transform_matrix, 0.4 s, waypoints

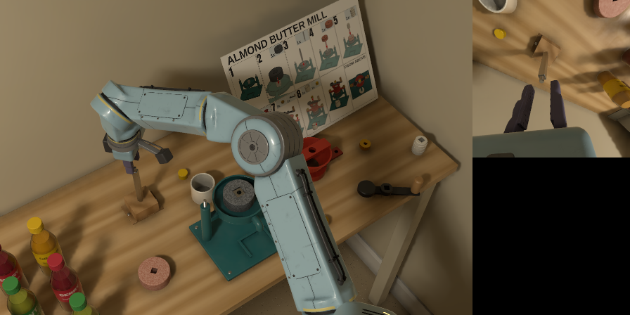R 671 86 983, 0 0 -100, -71 71 0, 27. Base. Camera -136 358 2062, 51 -35 -79, -55 -83 1
matrix: -0.709 -0.705 -0.001 0.671 -0.705 0.709 -0.004 0.086 0.003 -0.002 -1.000 0.983; gripper: 0.027
base: 0.000 0.000 0.000

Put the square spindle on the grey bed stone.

matrix: -0.710 -0.704 -0.005 0.673 -0.704 0.710 -0.011 0.083 0.011 -0.004 -1.000 0.945
